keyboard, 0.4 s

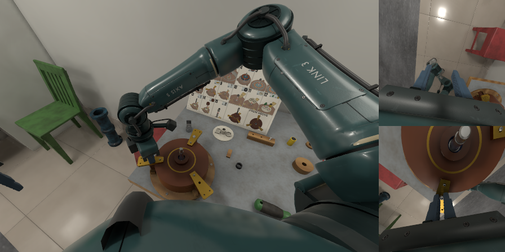R -130 418 258, 0 100 0, 51 0 -86, 9. L -406 325 102, 0 100 1, 45 -1 89, 46. Base. Head -18 46. Camera 506, 0 72 70, 100 0 0

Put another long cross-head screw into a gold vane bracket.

R> z15
